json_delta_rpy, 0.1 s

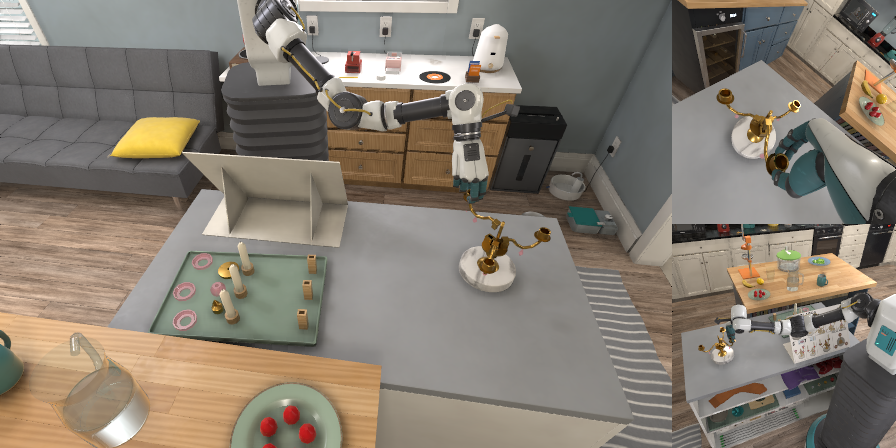R 488 -631 201, 13 14 -98, -6 -99 -14, 19, tips 15 29 124, 24 64 126, 6 63 125, -10 43 56, -22 42 51. Base. Camera 121 -1366 798, 3 74 -68, 100 -6 -3

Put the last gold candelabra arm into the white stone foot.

{"arm": {"position": {"x": 0.0, "y": -0.1, "z": -4.2}, "grip": 0.04}}
